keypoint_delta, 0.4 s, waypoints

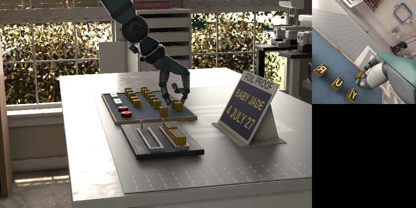R 49 314 1458, 0 100 -1, 98 0 20, 11, tips 15 29 124, 15 67 125, 6 43 74. Base. Camera 348, 0 22 98, 100 2 0

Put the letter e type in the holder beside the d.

R500501500506499501495499499t500501500i500494500m500500500 B500500500
